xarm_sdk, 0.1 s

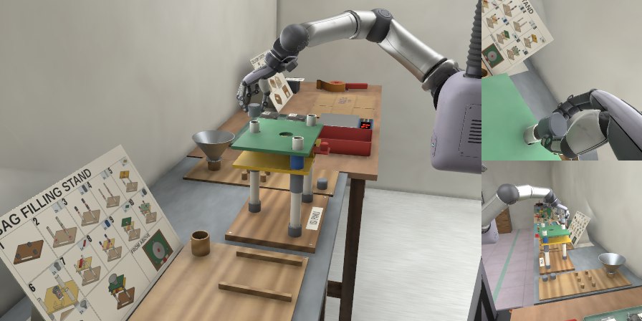R 571 6 312, 1 0 -100, 98 19 1, 28, tips 13 18 105, 20 58 106, 5 58 105, -8 36 47. Base. Camera 249 1103 617, 29 -88 -37, -95 -31 -1
arm.set_servo_cartesian([571.3, 5.7, 312.5, 179.4, 0.0, 101.1])
arm.set_gripper_position(291)
arm.move_thumb(13.1, 18.0, 104.5)
arm.move_index(20.4, 58.5, 105.6)
arm.move_middle(5.2, 57.9, 105.1)
arm.move_ring(-8.3, 35.7, 47.1)
base.move(0.0, 0.0, 0.0)

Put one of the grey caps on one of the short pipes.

arm.set_servo_cartesian([570.4, 4.0, 306.1, 178.7, -0.8, 101.1])
arm.set_gripper_position(133)
arm.move_thumb(14.0, 28.2, 102.5)
arm.move_index(19.6, 52.6, 104.0)
arm.move_middle(5.2, 53.2, 103.4)
arm.move_ring(-8.3, 35.8, 47.1)
base.move(0.0, 0.1, 0.0)
